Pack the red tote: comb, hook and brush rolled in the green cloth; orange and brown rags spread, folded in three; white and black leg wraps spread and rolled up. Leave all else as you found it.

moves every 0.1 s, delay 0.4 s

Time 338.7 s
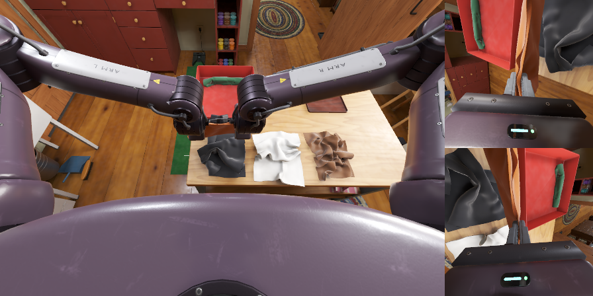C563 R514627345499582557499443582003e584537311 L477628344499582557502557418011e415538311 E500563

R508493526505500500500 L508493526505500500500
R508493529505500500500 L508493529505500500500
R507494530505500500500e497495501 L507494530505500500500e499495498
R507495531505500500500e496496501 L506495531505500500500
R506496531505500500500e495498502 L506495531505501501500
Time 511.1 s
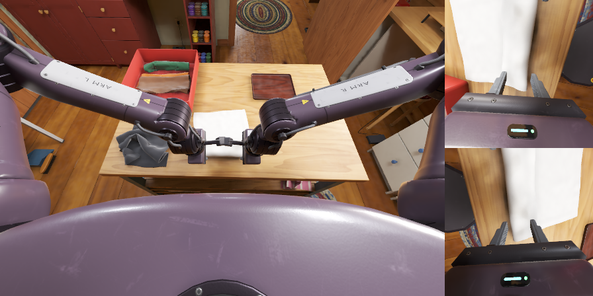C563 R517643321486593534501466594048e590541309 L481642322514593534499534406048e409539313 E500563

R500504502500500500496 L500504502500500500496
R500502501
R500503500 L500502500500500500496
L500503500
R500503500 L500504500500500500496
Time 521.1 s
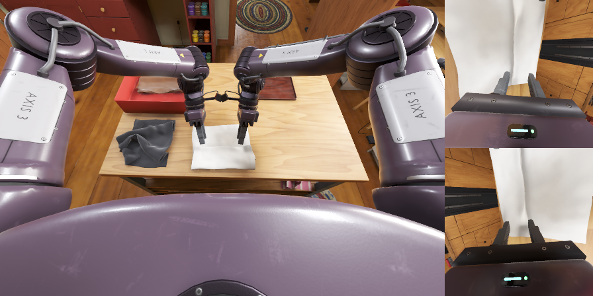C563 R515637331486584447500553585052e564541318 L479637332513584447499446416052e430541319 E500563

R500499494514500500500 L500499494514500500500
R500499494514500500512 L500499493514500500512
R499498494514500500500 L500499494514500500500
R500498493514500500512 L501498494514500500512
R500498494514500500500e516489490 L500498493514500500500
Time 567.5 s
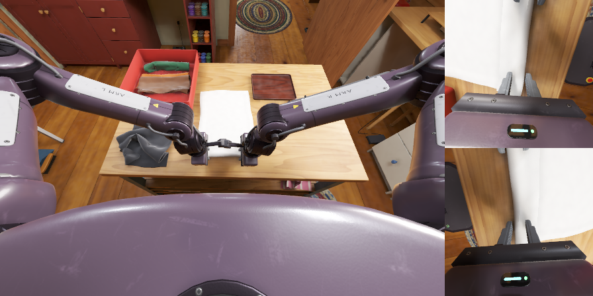C563 R517650321486595528501472596024e589545310 L482650322514595528499528404028e409545313 E500563

L500503500500500500496
R500502500500500500496 L500503499
R500502499 L500503499500500500496
R500503499500500500497 L500503499
L500503500499500500496
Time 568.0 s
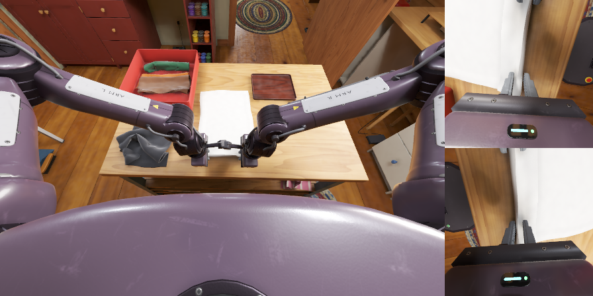C563 R516650320486595527501473596016e589545310 L482650321514595527499527404017e409546313 E500563

R500502501500500500497
hold
hold
L499503501500500500497
R500502501499500500497 L499503501500500500497
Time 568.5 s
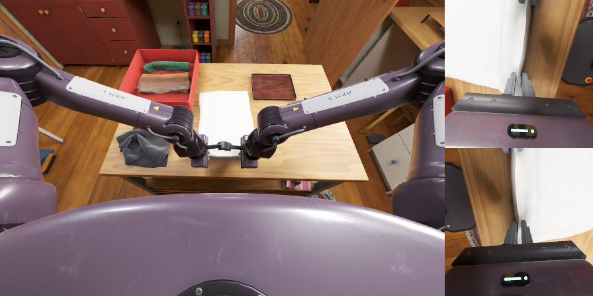C563 R516650320486595528501472596006e589545310 L482650320515595527499528404013e409546313 E500563

L500503501499500500497
R500503501
L500503501500500501497
hold
R500503501500500500506 L500503501499500500500
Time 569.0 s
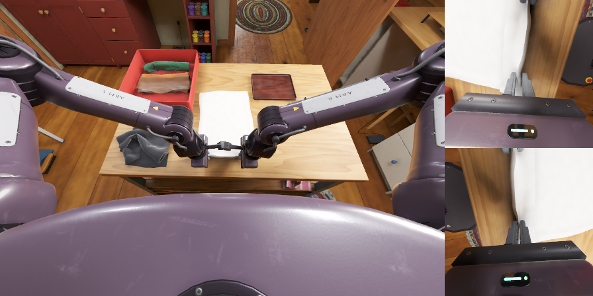C563 R516650320486595528501472596005e590545310 L482650320515595527499528404012e409546313 E500563

hold
hold
R500500493495500500500e499493500 L499499493496500500500
R500496486491500500500 L499496485492500500500
R500494483491500500500 L500494482490500500497
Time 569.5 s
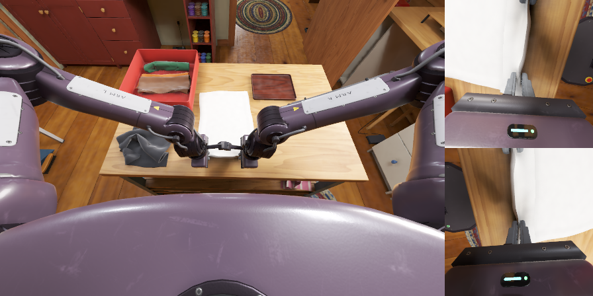C563 R516650320486595528501472596005e589545310 L482650320514595527499528404012e409546313 E500563

R501494484490500500500 L500494483490500500500
R500494493489500500500 L500494492489500500500
R500494501488500500500 L500494502488500500500
R500494505488500500500 L500494506488500500497e501490499
R500494506488500500500 L501494506488500500500
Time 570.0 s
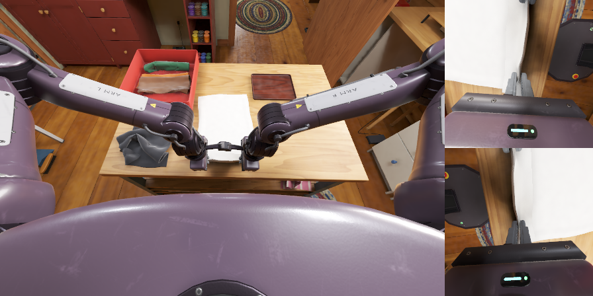C563 R517647312486598515501485599005e591543309 L482647313514598515499515401009e408544313 E500563

R499494505487500500500 L501494505487500500500
R499494505487500500500 L500494505487500500500
R500496507487499499500 L500496506487500500500
R500499508487499499500 L500499508487500500506
R500499509486500500500 L500500509486500500500
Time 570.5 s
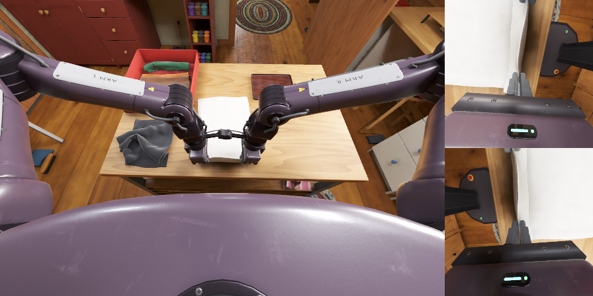C563 R516643313485599493501508600005e590541309 L482643314514599492499492400005e408542312 E500563

R500499509486500500500 L500499509486500500500
R500499509486500500500 L500498509486500500500
R500499508486500500500e487499505 L499499508486500501500
R499501509487500500500e486499505 L500502509487500500500e516501506
R500504509488500500500 L500504509488500500500
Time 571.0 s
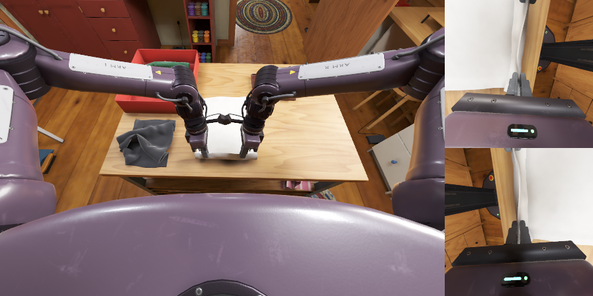C563 R517641317486594468500533595005e585542312 L482641317514594468499468405005e413543314 E500563

R500506509489500500500 L500505510489500500500
R500507509489500499500 L500507510489500500500
R500506510488500499500 L500506510488500500500
R500506510488500500500 L499507509488500501500
R501509509490500500500 L499509509490500501500
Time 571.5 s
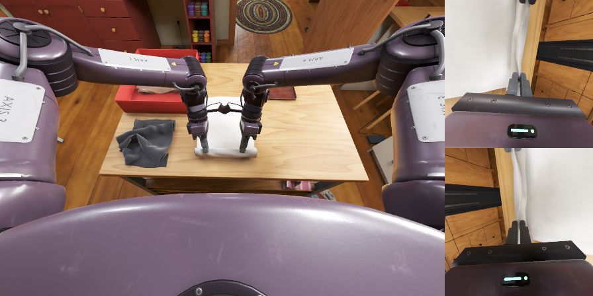C563 R517641321485583447500554584005e573544316 L482641322514583446499446416005e424545318 E500563

R501511508491500500500 L500511508491500500500
R500513507492500500500 L500513508492500500500
R499511509493500500500e477506499 L500512508493500500500
R499507507 L500508507495500500500
hold
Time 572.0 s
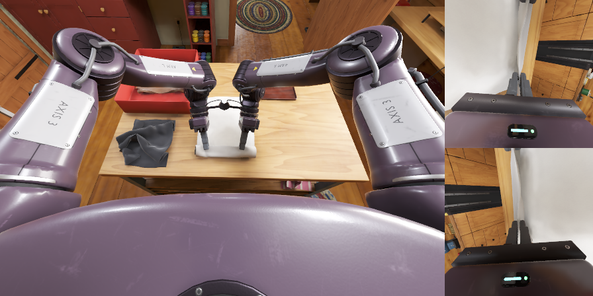C563 R517644325485571431500570572005e555550319 L482644326514571431500431428005e443550320 E500563

R501503503499501500500
hold
hold
R499505506502500499500 L500505509502500500500
R500506508503500499500 L500506514504500500500
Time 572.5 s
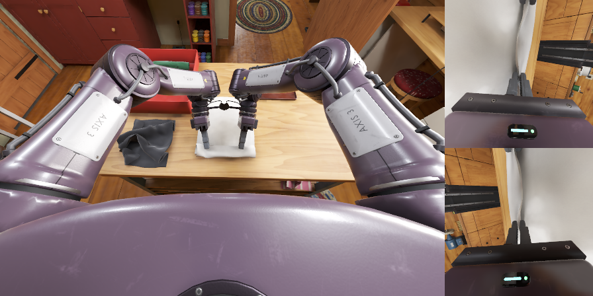C563 R517646327485567427500574567005e546552319 L482646327514566426500426433006e452554319 E500563

R500505507502500500500 L500505511
R500503505501500500510 L500504506500500500510
R500502503500500500505 L500503504500500500504
R500501502499500500513 L500502503500500500512
R500500502 L500501503
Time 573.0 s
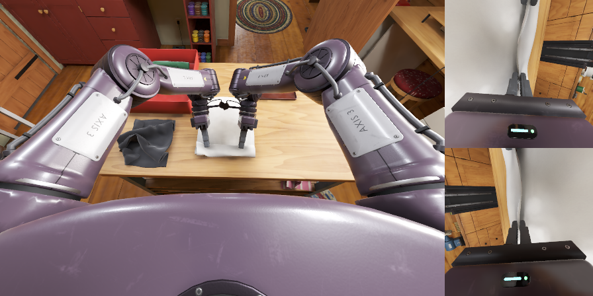C563 R517647328485569429501572570005e547553319 L482647330514569429499428430005e453554319 E500563

R500500502 L500501503
L500501503
hold
hold
R500503504500500500500 L500503504
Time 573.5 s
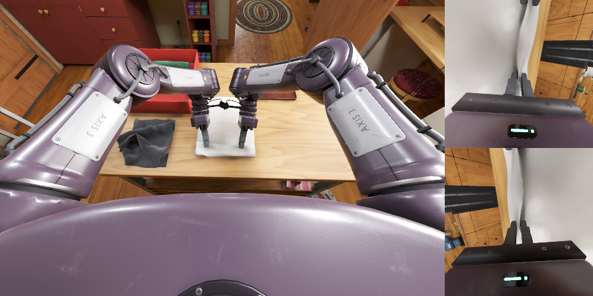C563 R517646328485569429501572570010e547552319 L482647330514569429499428430009e452554319 E500563

R500502509503500500500 L500502509502500500500
R500501514505500500500 L501501514505500500500
R500500517506500500503 L501501517507499500500
R499500517507500500505 L499501516507499500505
R500497515509500500500 L499496514508500500500
R500492513510500500504 L500492512510500501508
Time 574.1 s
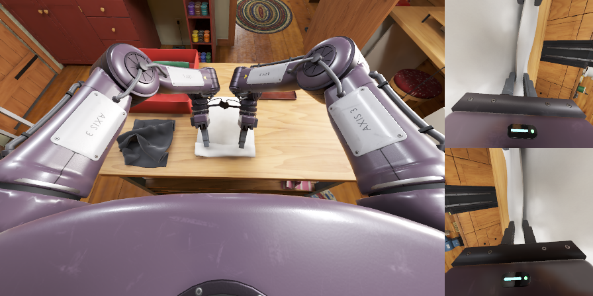C563 R517646330485571431501569572018e548551319 L482646331513571431499430428017e452553319 E500563

R500489514511500500500 L501489512511500501500
R500489512511500500503 L500489510511500500510
R500492503512500500500 L500492502512500500500
R500494495513500500500 L500494495513500500500e454482492
R500494491513500500500 L500494492513500500500
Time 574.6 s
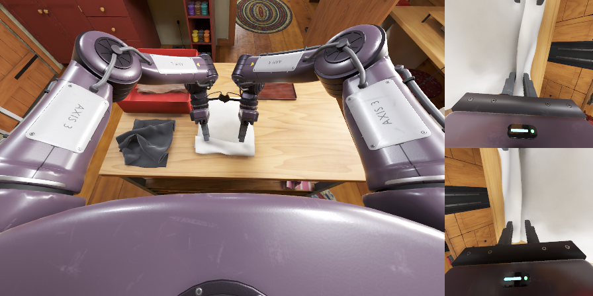C563 R517642337486583446500555584026e557545319 L482642338513583445500445416025e441547320 E500563

R500494491513500500505 L500494491513500500505
R500495491513500500500 L500495491513500500500
R499495491513500500500 L500495491513500500500
R500494491513500500500 L500494491513500500500
R500495491513500500503 L500495490513501500503
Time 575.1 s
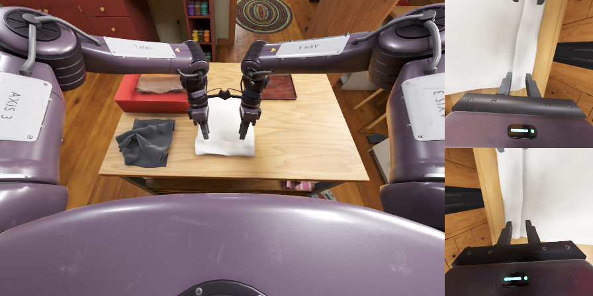C563 R517637335486593466500535594034e576538315 L482637336513593465500465406033e421540317 E500563

R500499491513500500500 L500499490513501500500
R500503491513500500500 L500503491513500500500
R500505491513500500500e511495493 L500505491513500500500
R500505491513500500500e509494494 L500505491513500500500
R500505490513500500500 L500505491513500500500
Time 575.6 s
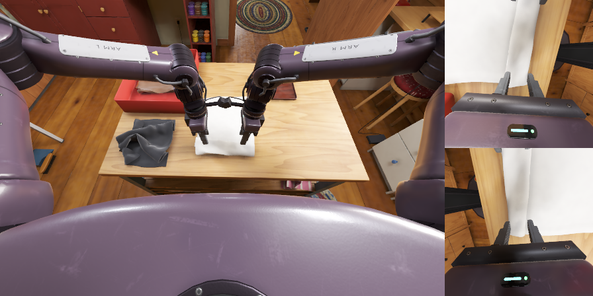C563 R517633330486599491501509600037e588535309 L482633330513599490499490400036e410536312 E500563

R500505490513500500503 L500505490513500500504
R500504491513500500500 L500505490514500500500
R500504491513500500500 L500504491513500500500
R500503495508500500500 L500503495507500500500
L500502499502500500500
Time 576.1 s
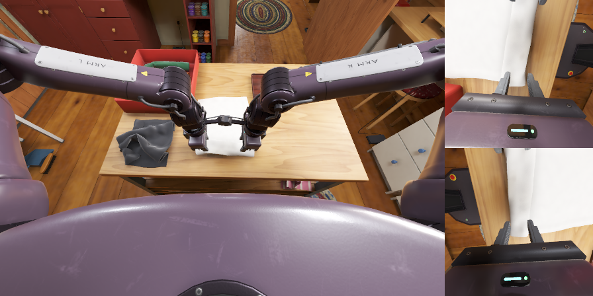C563 R517635324486598516500483599037e591535307 L482635324514598516499516401036e406537311 E500563

L500502502
hold
hold
hold
L498504509494500500520e498496498
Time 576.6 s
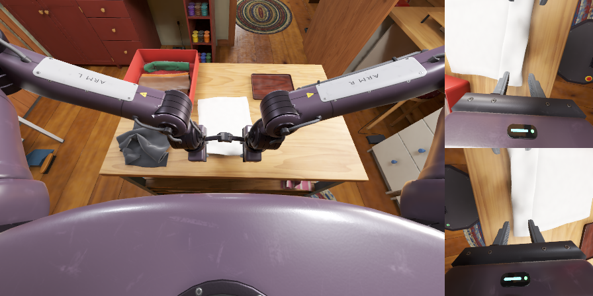C563 R517636321486594531501469595040e591536308 L482636321514594531499531405040e407537311 E500563

L496507517488500500540e493496496
L495508520486500500540
L495507519486500500540
L496506519486500500540
L496507518487500500500
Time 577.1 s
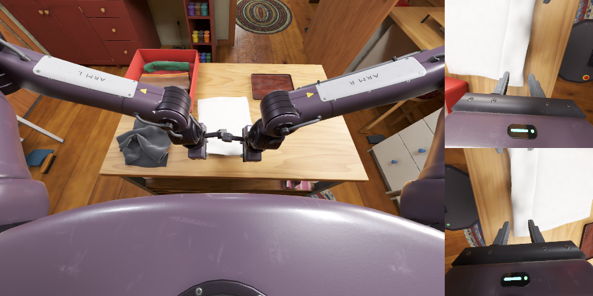C563 R517636321486594531501469595040e591536308 L481637325514596522499523403047e406537311 E500563

L498511511492500500500
L500515505
L500516502499500500500
L500517501
L500517501
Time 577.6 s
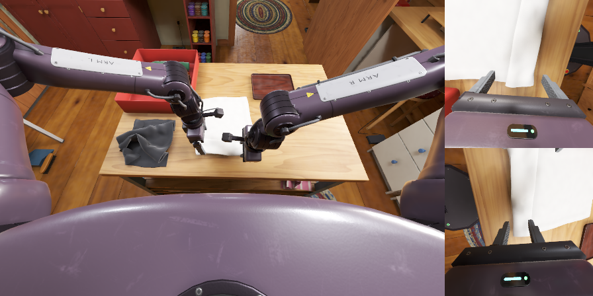C563 R517636320486594531501469595040e591536308 L479641333514599499499500400102e408540312 E500563

L500516501
L500510501e498500499
L500504501499500500496e498494499
L500502500e495496498
L500502499e493499497
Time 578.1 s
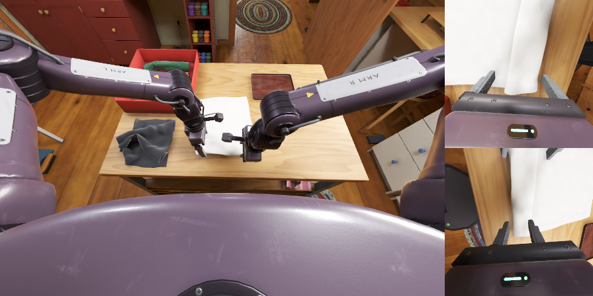C563 R517636320486594531501469595040e591536308 L479649333514599499499499400102e410545314 E500563

L500502498e493498497
L500501497500500500500e494496497
L500502497500500500496e496495498
L500502497
L500502498500500500496
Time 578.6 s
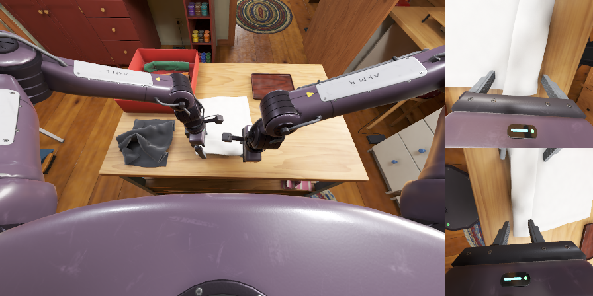C563 R517635321486594531501469595040e591536308 L479649332514599498499498400098e410544314 E500563

L500502498
L500502498500500500496
L500501497
L500501497499500500496
L500502498
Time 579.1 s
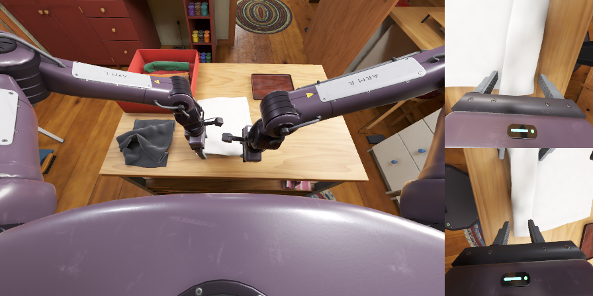C563 R517636320486594531501469595040e591536308 L479650330514599498499499400090e410544313 E500563

L500502498500500500496
L500502497
L501502499500500500496
hold
R500502501 L500502501500500500496
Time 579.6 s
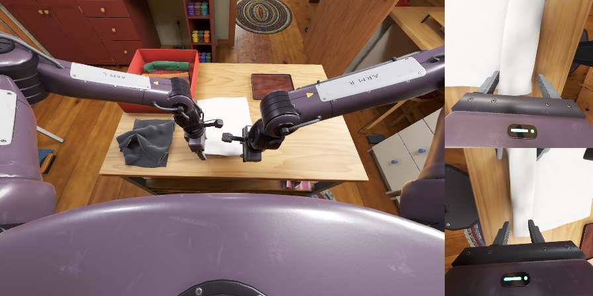C563 R517636321486594531501469595040e591536308 L479650328514599498499498400078e409544313 E500563

hold
L500502501499500500496
hold
L500501501500500500496
hold
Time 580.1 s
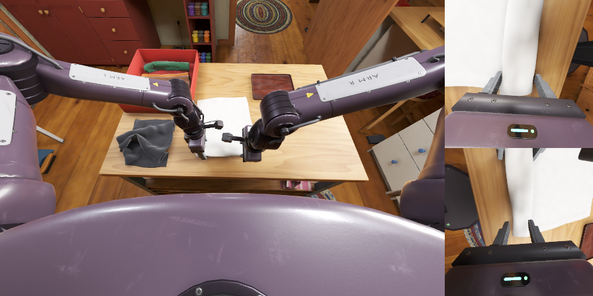C563 R517636320486594531501469595040e591536308 L479650327514599499499499400070e409545313 E500563

L500502502500500500496
L500502502
L500502500500500500496
L500502499
L500502499500500500496
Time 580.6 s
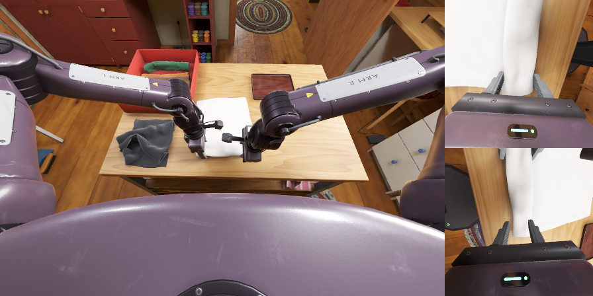C563 R517636320486594531501469595040e591536308 L479650327514599498499498400058e409545313 E500563

L500502499
L500502499499500500496
L500502499
L500501499500500500496
L500502499
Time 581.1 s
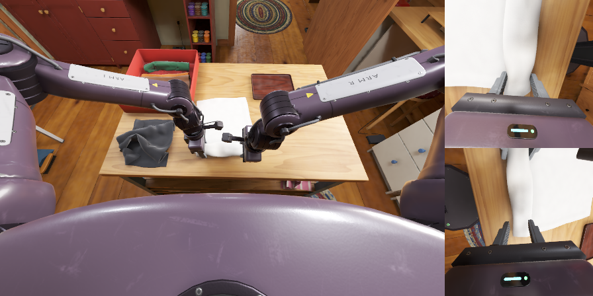C563 R517636320486594531501469595040e591536308 L479650326514599499499499400050e408545313 E500563

L500502499500500500496
L500502498
L501502500500500500496
L501502501
L500501501499500500497
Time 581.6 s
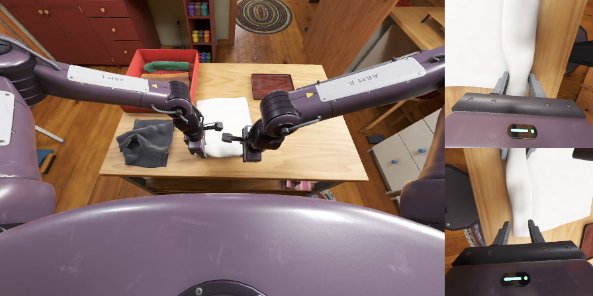C563 R517636320486594531501469595040e591536308 L479650325514599498499498400038e408545313 E500563

hold
hold
hold
hold
R499505506494500500513
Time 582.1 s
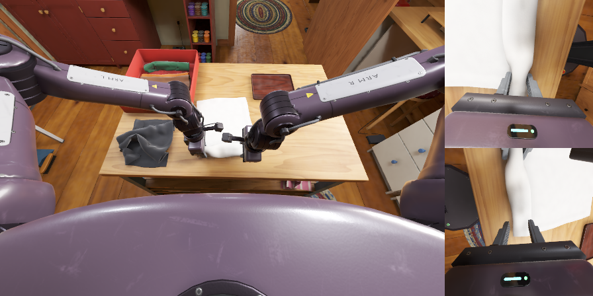C563 R517636320486594531501469595040e591536308 L479650325514599498499498400032e408545313 E500563

R498508511488500500526 L500502501500500500503
R498508514486500500500
R498508513486500500538
R498508512486500500500
R498508512487500500500e492499504 L500502501500500500497
R499510508492500500500
R499514503
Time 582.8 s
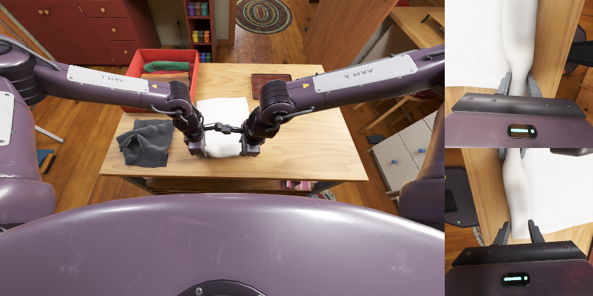C563 R516639325486598512501488599059e590538309 L479650325514599498499498400035e408545313 E500563

R500516501 L500501501500500500509
R500516501499500500500
R500515502
R500515501 L500502502
R500510501
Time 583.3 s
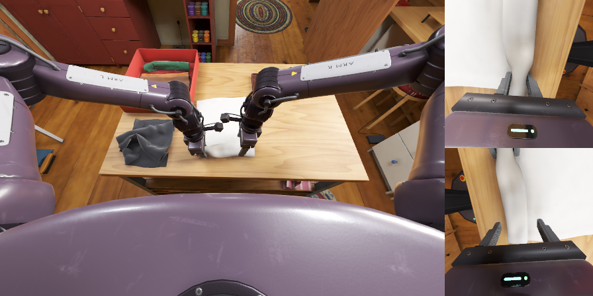C563 R515644328486599500501501600078e586540311 L479650324514599498499498400032e408545312 E500563

R500504501500500500496
hold
hold
R500502500
R500502500500500500496
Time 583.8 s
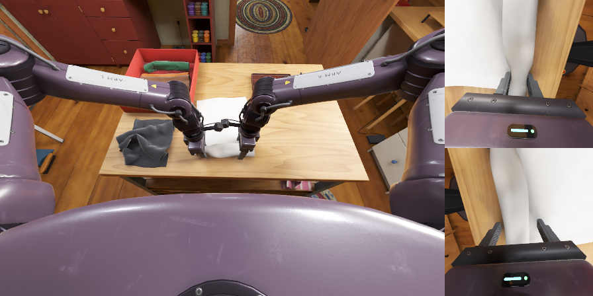C563 R515650328486599499500502600078e585544312 L479650325514599498499498400034e408545312 E500563

R500502499
R499501498499500500496
R499501498
R500502498500500500496
R500502498
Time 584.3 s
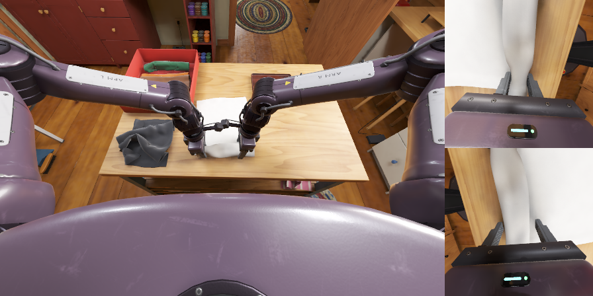C563 R515650328486599499500501600070e585544312 L479650325514599498499498400034e408545312 E500563

R500502498500501500496
R500502499
R500502499500500500496
R500502498
R500502498500500500496
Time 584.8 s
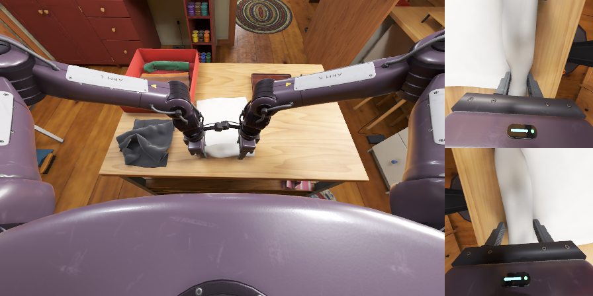C563 R515650326486599498501502600058e586544312 L479650325514599498499498400034e408545312 E500563

R500501498
R500501498500500500496
hold
R500502501499500500496
hold
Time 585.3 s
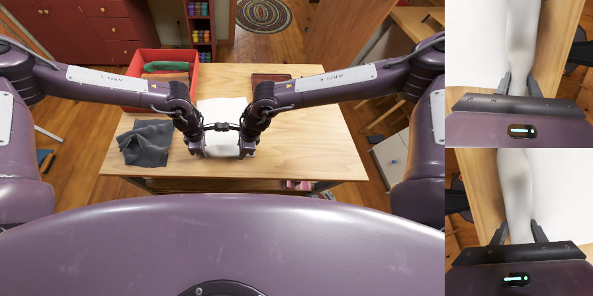C563 R515650324486599499501501600050e586544312 L479650325514599498499498400034e408545312 E500563

R499502501500500500496
hold
R500502501500500500496
hold
R500501501500500500496
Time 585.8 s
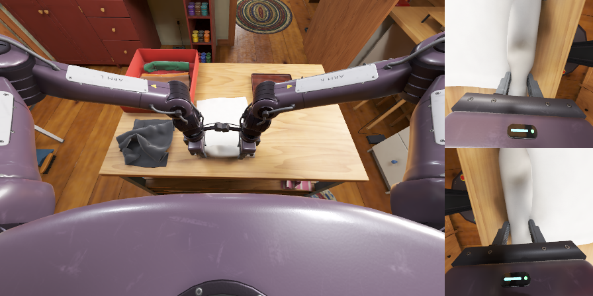C563 R515650324486599498501502600038e586544311 L479650325514599498499498400034e408545312 E500563

hold
hold
R500501502494500500497 L500501502494500500496
R500500503488500500496e495496502 L500500502488500500500
R500500504486499500500 L500500503486500500500
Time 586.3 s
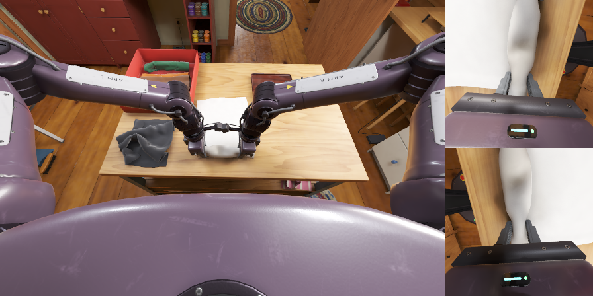C563 R515650323486599499501501600030e586544311 L479650325514599498499498400034e408545312 E500563

R500499503486500500500 L501499503486500500500
R500499502485500500500 L500499502486500500496
R500499502485500500500 L500499501485500500500
R500499501485500500500 L500499501485500500500
R500499502485500500500 L500499502485500500500
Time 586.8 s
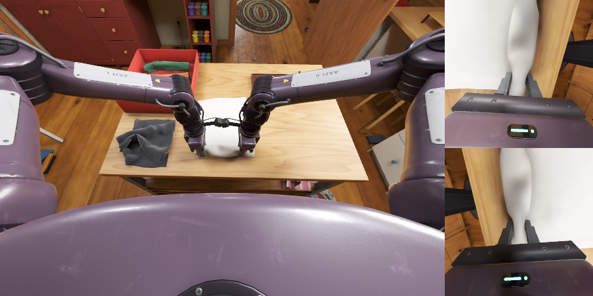C563 R515649324486597482501518598026e582545313 L479650325514597482499482402030e412546314 E500563

R500499502486500500500 L500499502486501500500
R500500502486500500500 L500500502486501501500
R500500502486500500500 L500500502486500501500
R500500502486500499500 L500500503486500500500e522500505
R500500503486499499500e473501505 L499500503486500500500
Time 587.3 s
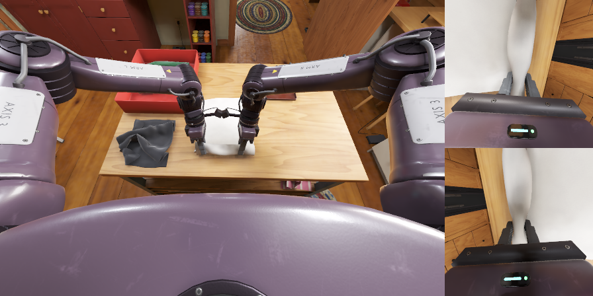C563 R515647324485589456501545589026e573547317 L479648325514588455499455411026e422548318 E500563

R501501503486500500500 L500501503486500500500
R500501504487500500500 L500501503486500500500e535502501
R500502504487500500500 L501501504488499500500
R499501504 L501501503493499500500
hold
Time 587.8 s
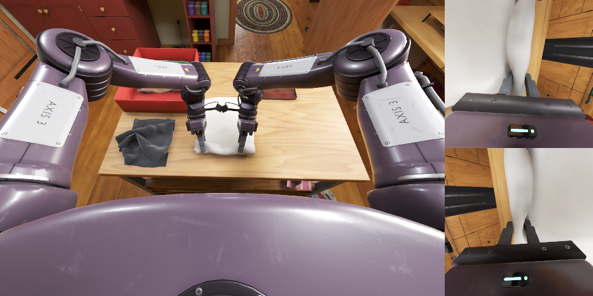C563 R515645325486574434500566575026e556549319 L479645325513574434499434425026e440550320 E500563

R500502502499501500500
hold
hold
R500503504
R500503506501500500500
